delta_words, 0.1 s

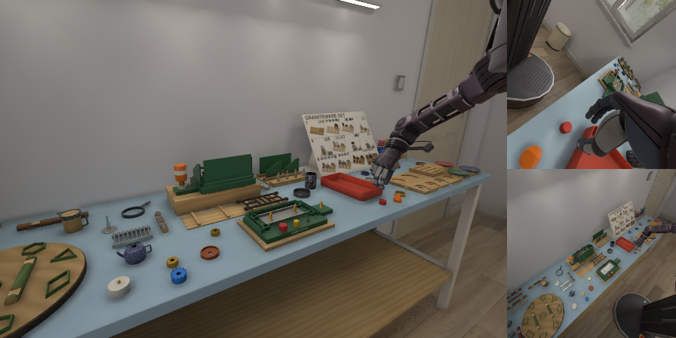R 426 285 762, -8 99 10, -80 0 -59, 32, tips 12 17 104, 20 61 106, 5 62 105, -8 34 55, -18 33 50. Base. Camera 355, 0 29 96, 100 1 0

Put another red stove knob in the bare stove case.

R down 15 near 1 tipaway 0 open 1t500500500i500500500m500500500r500500500l500500500
